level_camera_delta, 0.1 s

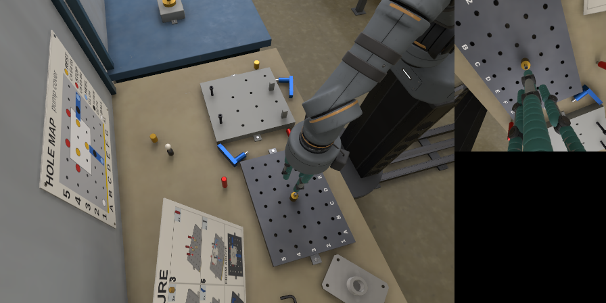R 150 656 267, -2 100 -1, -84 -2 -55, 32. Base. Camera 1606, -4 88 47, 100 4 0

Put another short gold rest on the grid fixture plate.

R491488554499536499500 B500500500
